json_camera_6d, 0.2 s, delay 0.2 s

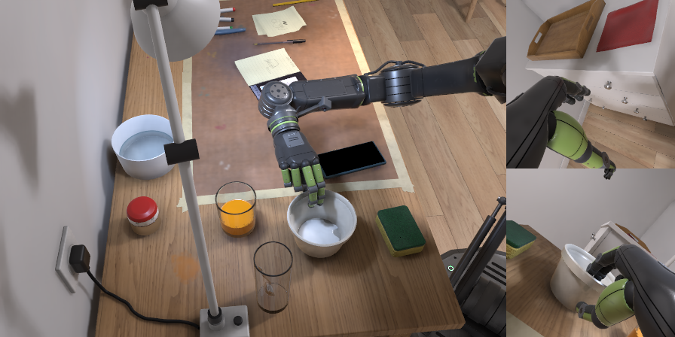R 117 58 981, 18 96 22, 19 18 -96, 31, tips 15 24 124, 24 70 125, 6 70 126, -10 41 66, -21 39 59. L 331 167 494, 3 64 76, 64 -60 48, 96, tips 15 12 123, 21 -106 124, 4 -106 125, -13 -107 122, -28 -104 102. Camera 846, -2 -64 -76
{"right": {"position": [0.117, 0.058, 0.981], "rotation": [0.964, -0.219, 0.152, 0.194, 0.184, -0.964], "gripper": 0.031, "thumb": [0.015, 0.024, 0.124], "index": [0.024, 0.070, 0.125], "middle": [0.006, 0.070, 0.126], "ring": [-0.010, 0.041, 0.066], "little": [-0.021, 0.039, 0.059]}, "left": {"position": [0.331, 0.167, 0.494], "rotation": [-0.765, -0.479, 0.430, 0.643, -0.597, 0.480], "gripper": 0.096, "thumb": [0.015, 0.012, 0.123], "index": [0.021, -0.106, 0.124], "middle": [0.004, -0.106, 0.125], "ring": [-0.013, -0.107, 0.122], "little": [-0.028, -0.104, 0.102]}}

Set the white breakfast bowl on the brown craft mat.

{"right": {"position": [0.117, 0.058, 0.981], "rotation": [0.964, -0.219, 0.152, 0.194, 0.186, -0.963], "gripper": 0.020, "thumb": [0.015, 0.030, 0.124], "index": [0.024, 0.066, 0.125], "middle": [0.006, 0.064, 0.126], "ring": [-0.010, 0.041, 0.065], "little": [-0.021, 0.039, 0.059]}, "left": {"position": [0.331, 0.167, 0.495], "rotation": [-0.765, -0.480, 0.429, 0.643, -0.596, 0.480], "gripper": 0.096, "thumb": [0.015, 0.012, 0.123], "index": [0.021, -0.106, 0.124], "middle": [0.004, -0.106, 0.125], "ring": [-0.013, -0.107, 0.122], "little": [-0.028, -0.104, 0.102]}}
